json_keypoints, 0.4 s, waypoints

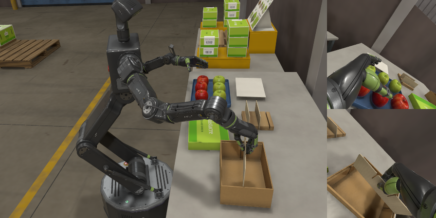R 439 -709 1000, 7 -1 -100, 100 -3 7, 0, tips 15 42 124, 16 55 125, 3 51 125, -12 47 120, -27 50 109. L 440 108 994, 31 -92 -22, -94 -28 -18, 96, tips 15 12 123, 21 -106 124, 4 -106 125, -13 -107 122, -28 -104 102. Base. Camera 77 -1564 1693, 7 86 -50, 99 -11 -5
{"right": {"points": [430.6, -707.4, 1119.9, 429.3, -708.7, 999.4, 449.2, -709.4, 1000.9], "thumb": [14.6, 41.7, 123.9], "index": [16.2, 54.8, 125.2], "middle": [3.3, 51.4, 125.1], "ring": [-12.2, 47.3, 120.4], "little": [-27.3, 49.5, 109.3]}, "left": {"points": [402.3, 218.9, 1020.5, 384.9, 91.9, 984.0, 494.5, 124.0, 1004.5], "thumb": [15.0, 12.0, 123.1], "index": [21.1, -105.6, 124.2], "middle": [4.0, -106.2, 125.3], "ring": [-12.6, -106.9, 121.5], "little": [-28.2, -104.4, 102.2]}, "base": [0.0, 0.0, 0.000]}

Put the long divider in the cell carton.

{"right": {"points": [430.1, -706.5, 1105.2, 428.9, -707.8, 984.8, 448.8, -708.4, 986.2], "thumb": [14.9, 67.1, 112.0], "index": [19.8, 39.2, 119.0], "middle": [4.3, 46.0, 122.7], "ring": [-11.9, 45.7, 119.6], "little": [-27.2, 49.5, 109.3]}, "left": {"points": [402.1, 219.2, 1020.4, 384.8, 92.2, 984.0, 494.3, 124.3, 1004.7]}, "base": [-0.1, -0.2, 0.000]}
